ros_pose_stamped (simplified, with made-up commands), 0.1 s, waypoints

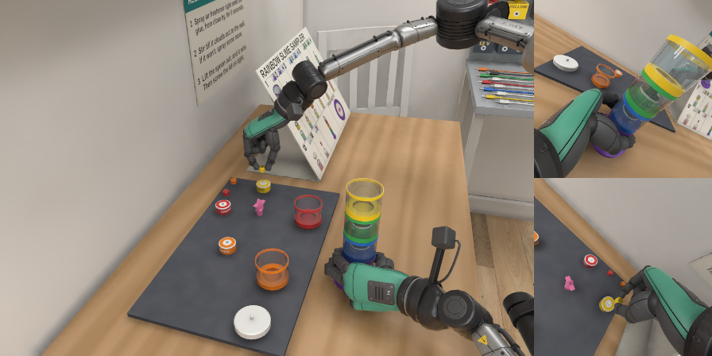R 629 -373 74, 0 0 -100, 100 -9 0, 2, tips 15 35 124, 16 60 125, 7 44 67, -10 41 60, -22 41 54. L 445 -115 39, 9 -93 -36, -99 -10 1, 39, tips 15 -16 124, 23 -69 125, 6 -73 125, -10 -44 55, -22 -42 51. Base. Camera 536 456 558, 9 -84 -53, -100 -7 -4
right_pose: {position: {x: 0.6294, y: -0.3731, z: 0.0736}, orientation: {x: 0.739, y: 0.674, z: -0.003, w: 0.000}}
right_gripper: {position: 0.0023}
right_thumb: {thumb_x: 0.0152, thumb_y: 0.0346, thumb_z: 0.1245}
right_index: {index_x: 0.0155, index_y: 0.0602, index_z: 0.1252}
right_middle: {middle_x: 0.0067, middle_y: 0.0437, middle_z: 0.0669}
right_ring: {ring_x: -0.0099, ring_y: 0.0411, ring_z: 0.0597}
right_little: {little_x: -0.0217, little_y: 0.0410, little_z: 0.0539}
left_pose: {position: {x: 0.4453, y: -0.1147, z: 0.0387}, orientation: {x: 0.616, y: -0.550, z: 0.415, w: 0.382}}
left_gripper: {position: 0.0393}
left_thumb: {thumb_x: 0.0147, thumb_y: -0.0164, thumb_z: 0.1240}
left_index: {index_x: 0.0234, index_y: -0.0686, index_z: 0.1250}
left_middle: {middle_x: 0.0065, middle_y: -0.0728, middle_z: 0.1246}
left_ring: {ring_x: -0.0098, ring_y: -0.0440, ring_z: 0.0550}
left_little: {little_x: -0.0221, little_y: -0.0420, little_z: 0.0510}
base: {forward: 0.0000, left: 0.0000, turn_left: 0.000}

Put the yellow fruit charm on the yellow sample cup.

right_pose: {position: {x: 0.6293, y: -0.3725, z: 0.0666}, orientation: {x: 0.741, y: 0.671, z: 0.001, w: 0.003}}
right_gripper: {position: 0.0000}
right_thumb: {thumb_x: 0.0158, thumb_y: 0.0417, thumb_z: 0.1226}
right_index: {index_x: 0.0165, index_y: 0.0536, index_z: 0.1234}
right_middle: {middle_x: 0.0066, middle_y: 0.0435, middle_z: 0.0676}
right_ring: {ring_x: -0.0101, ring_y: 0.0410, ring_z: 0.0601}
right_little: {little_x: -0.0204, little_y: 0.0402, little_z: 0.0541}
left_pose: {position: {x: 0.4450, y: -0.1148, z: 0.0389}, orientation: {x: 0.616, y: -0.549, z: 0.413, w: 0.385}}
left_gripper: {position: 0.0255}
left_thumb: {thumb_x: 0.0160, thumb_y: -0.0514, thumb_z: 0.1141}
left_index: {index_x: 0.0215, index_y: -0.0509, index_z: 0.1188}
left_middle: {middle_x: 0.0052, middle_y: -0.0569, middle_z: 0.1196}
left_ring: {ring_x: -0.0099, ring_y: -0.0436, ring_z: 0.0550}
left_little: {little_x: -0.0218, little_y: -0.0419, little_z: 0.0510}
base: {forward: 0.0006, left: 0.0004, turn_left: 0.000}
